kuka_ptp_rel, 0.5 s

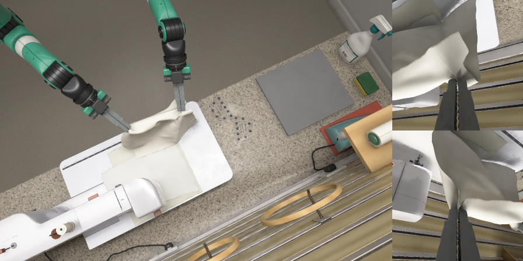R joints -23 -24 124 5 -52 -7, 293 -59 1073, 66 35 -67, -47 88 0, 2. L joints -4 -25 123 14 -52 -20, 305 130 1061, 69 -25 -68, 33 94 0, 2. Torso joints 522. Base. Camera 571 61 1944, -19 9 -98, 43 90 0

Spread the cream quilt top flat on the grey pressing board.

R: PTP_REL {A1 0.11, A2 -0.02, A3 0.03, A4 0.09, A5 -0.02, A6 -0.14}
R: GRIP(2.4)
L: PTP_REL {A1 -0.13, A2 0.00, A3 -0.02, A4 -0.09, A5 0.04, A6 0.15}
L: GRIP(4.3)
SET_base({forward 0.0, left 74.4, turn_left 0.00})
